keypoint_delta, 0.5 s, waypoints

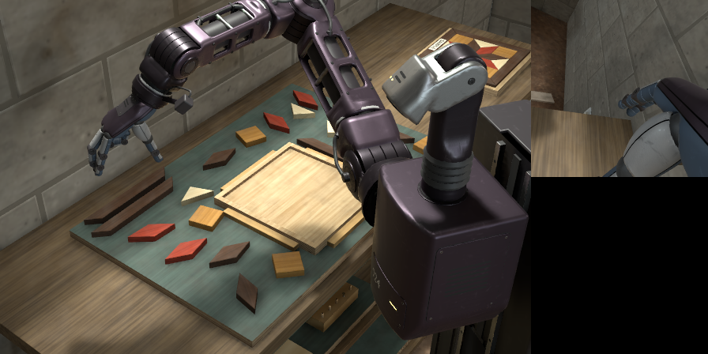R -233 752 1058, 0 100 0, -95 0 -30, 81, tips 13 -11 103, 20 89 104, 5 89 105, -9 34 57, -18 33 51. Base. Camera 1924, -1 60 80, 100 1 0

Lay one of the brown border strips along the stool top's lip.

R486553562465500476534500521t500523501i500475501m500476500r500500499l500500500 B500500500
